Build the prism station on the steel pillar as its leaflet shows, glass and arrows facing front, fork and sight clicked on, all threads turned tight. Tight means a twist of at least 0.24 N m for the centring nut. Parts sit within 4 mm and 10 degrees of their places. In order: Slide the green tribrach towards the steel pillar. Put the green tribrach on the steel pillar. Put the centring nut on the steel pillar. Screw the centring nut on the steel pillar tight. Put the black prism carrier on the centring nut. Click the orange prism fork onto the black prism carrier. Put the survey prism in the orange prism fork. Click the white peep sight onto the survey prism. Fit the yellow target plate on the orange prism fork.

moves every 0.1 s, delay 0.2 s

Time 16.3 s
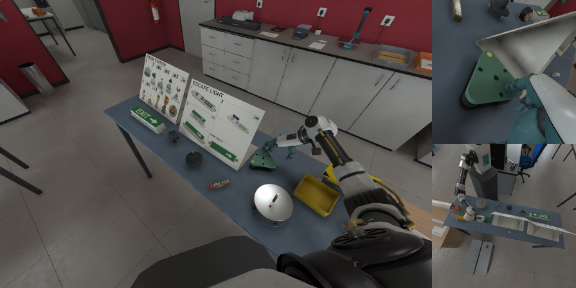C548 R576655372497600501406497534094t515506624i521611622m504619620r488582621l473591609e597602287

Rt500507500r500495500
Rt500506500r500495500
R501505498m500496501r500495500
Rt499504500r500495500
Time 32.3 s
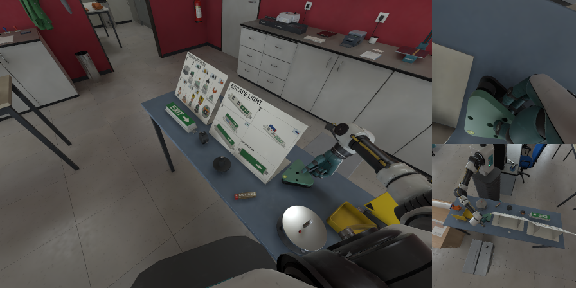C548 R594649346413541472539591513006t515538624i524559626m506559626r490540559l479540554e611586277

R499480499m500488494r500501499l500501498
hold
hold
Rr499501499
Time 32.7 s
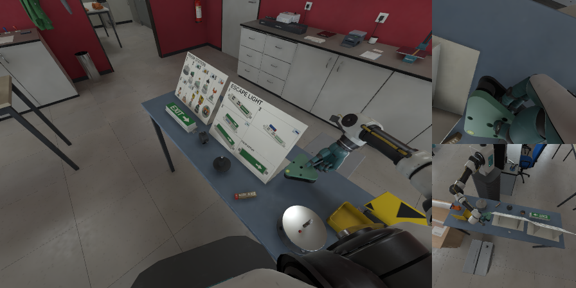C548 R594640346413541472539591513006t515538624i525559626m506559626r490541557l478541551e616574277

hold
R505494499501498499500
R515490501504494497500
R526486503506490495500
R533486504508487493500t503519493i496485494r500501499
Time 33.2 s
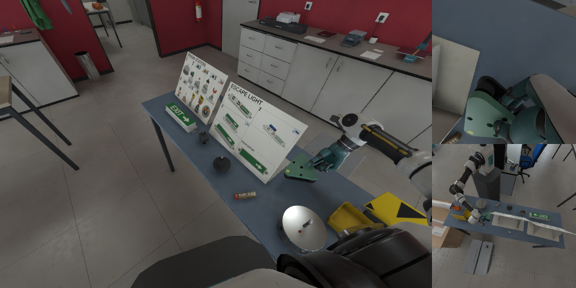C548 R595639346414541471539591514006t515538624i525559626m507559626r490542556l478542551e616574277

R536488502508485493500
R536489500508484493500
R534490499507483493500
R531491497506483492500
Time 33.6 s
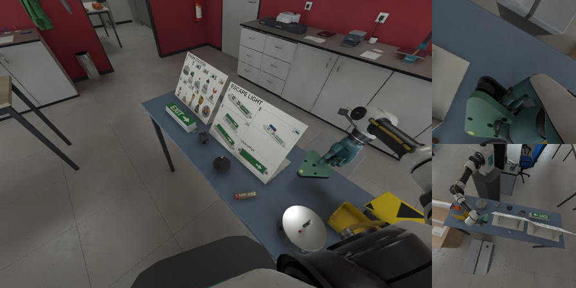C548 R608636348423552462543585530007t516538624i524559626m507559626r490543556l478542551e615574279

R528493496505482493500
R525493495504482493500
R522495495502481494500
R519495495501481495500
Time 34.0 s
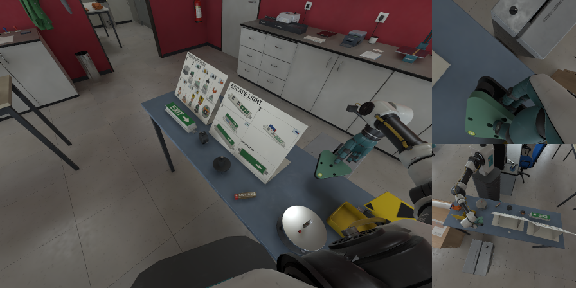C548 R622634347440563451542578547007t516538624i524559626m507559626r490543556l478542551e613576282

R514496496501481496500
R511496497500480495500
R509496498499480495500
R506495499499480496500
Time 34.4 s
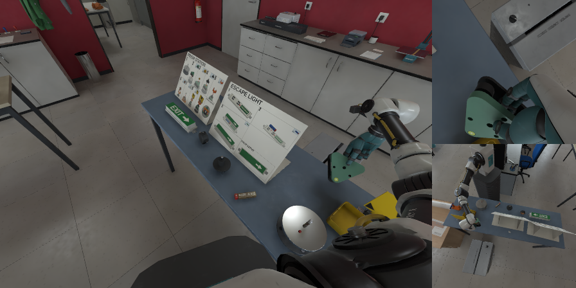C548 R631633345459568439534573559007t516538624i524559626m507559626r490543556l478542551e610579286

R504495500498480497500
R501495502498481497500
R498494504498481497500
R496493506498480497500
